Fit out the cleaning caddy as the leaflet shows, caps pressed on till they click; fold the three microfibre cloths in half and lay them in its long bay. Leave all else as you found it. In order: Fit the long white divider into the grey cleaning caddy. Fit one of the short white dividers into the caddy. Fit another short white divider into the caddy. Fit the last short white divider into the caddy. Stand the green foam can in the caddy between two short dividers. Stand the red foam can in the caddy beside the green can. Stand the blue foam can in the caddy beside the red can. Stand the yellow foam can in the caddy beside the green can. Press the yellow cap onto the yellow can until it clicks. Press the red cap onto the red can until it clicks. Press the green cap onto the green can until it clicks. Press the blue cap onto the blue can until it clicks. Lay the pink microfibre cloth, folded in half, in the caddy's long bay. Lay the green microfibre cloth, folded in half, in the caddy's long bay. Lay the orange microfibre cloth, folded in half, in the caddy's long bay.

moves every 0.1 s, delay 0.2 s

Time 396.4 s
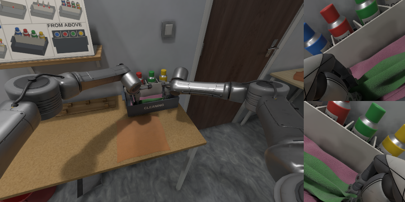C538 R523623415495600494474505596000t517539635i526553636m505555637r489551631e599562334 L477623401508600496526494404000t519450631i524437635m508443636r489446632e422548315 E485538

R500499498t506542479 Lt503473485
Rt506542479 L499499498t503473485
Rt506542479 Lt503473485
Rt506542479 Lt503473485
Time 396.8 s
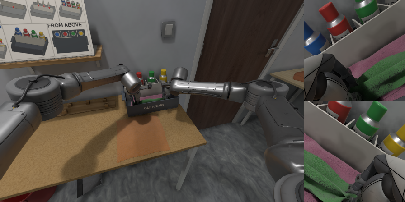C538 R523624415495600493474505596000t517539635i526553636m505555637r489551631e599562334 L478623401509600496526494404000t519450631i524437635m508443636r489446632e422548315 E485538

Rt506542479 Lt503473485
Rt506542479 L498499498t503473485
Rt506542479 Lt503473485
Rt506542479 L498499498t503473485
Rt506542479 Lt503473485
Rt506542479 Lt503473485
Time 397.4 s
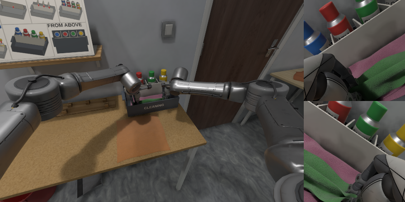C538 R523624415495600493474505596000t517539635i526554636m505555637r489551631e599562334 L477623400509600496526494404000t519450631i524437635m508443636r489446632e421548315 E485538

Rt506541480i493479490m500485492 Lt503474486i497520492
R500498499t504531487i495486494m501491494r500503501 L498498499t501483492i498515495m498508496r500498500
Rt502517495i497495498m500497497r500504500 Lt499499499i500507498m498501498r500494500
R500497500t501504499i500508501m499504498r500508500 L498497499t498512503i501498500m499492500r500492500
Rt501506499i501506501m499501499r500504500 L498497500t498510503i500502500m499496499r500494500
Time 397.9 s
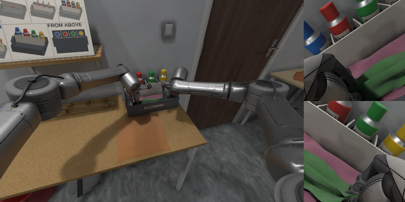C538 R523623415495600493474505596000t516539635i524554636m507556636r489554631e599562334 L477623401509600496526494404000t518452631i525437635m507441636r489442631e421548315 E485538

Rt501503499i501507499m500504499r500505500 Lt498513503i500497500m500494500r500494500
R499497499t501505498m499501499r500501500 L500498499t499506501i500498500m500497500
Rt500501499i501509497m499505499r500504500 L500498499t499506500i500494500m500495500r500494500
R498497500t500501499i501506498m500502499r500501500 L499498500t500500499i500498500m500499500r500498500
